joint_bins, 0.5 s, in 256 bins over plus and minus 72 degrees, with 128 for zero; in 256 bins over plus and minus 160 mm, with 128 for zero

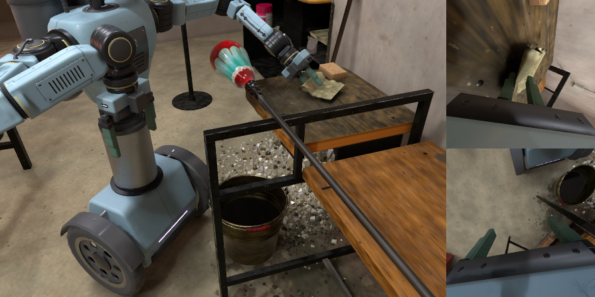R joints 89 64 -70 128 -78 106 -114, 330 -268 799, 0 0 -100, 0 100 0, 110. L joints 78 83 -102 104 42 -21 -40, 513 459 650, 79 -8 -61, 60 -6 79, 24. Torso joints 16. Camera 872 -758 1230, -44 70 -56, 86 50 -6

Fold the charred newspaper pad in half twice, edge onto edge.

128 128 128 128 128 128 128 255 137 138 130 140 167 99 95 55 128
